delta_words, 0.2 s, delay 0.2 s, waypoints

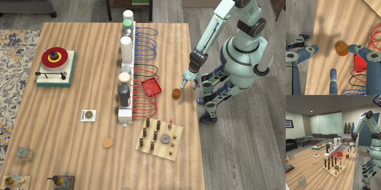R 261 1326 830, -11 99 -10, -96 -8 27, 77, tips 0 -47 147, 40 23 147, -41 23 147. Base. Camera 1469, 0 87 50, 100 0 0

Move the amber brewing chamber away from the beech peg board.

R right 57 up 46 ccw 1 open 1t500500500i500500500m500500500 B500500500
